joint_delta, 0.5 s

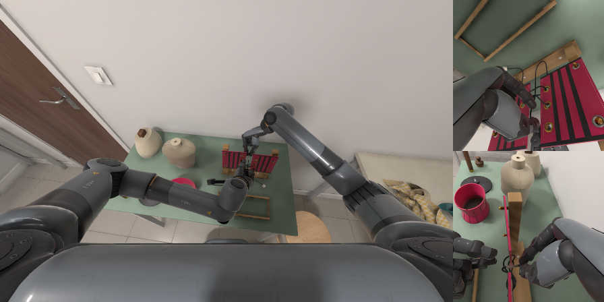R joints 28 36 -33 99 69 -82 -1, 503 -102 1003, -46 3 -89, 58 77 -27, 0, tips 17 38 123, 24 52 125, 6 45 64, -14 43 57. L joints 47 31 -98 114 -10 -68 -62, 441 -78 1001, 97 -22 -14, 20 30 93, 5, tips 17 -31 123, 25 -62 125, 6 -44 75, -13 -40 67. Torso joints 832. Head 0 56. Camera 122 0 1575, 56 0 -83, 0 -100 0

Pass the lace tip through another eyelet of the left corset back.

R494503499511497499505500t502507498i499492497m500500501r500500500 L514465515456527513491501t500500500i500499499m500500500r500500500
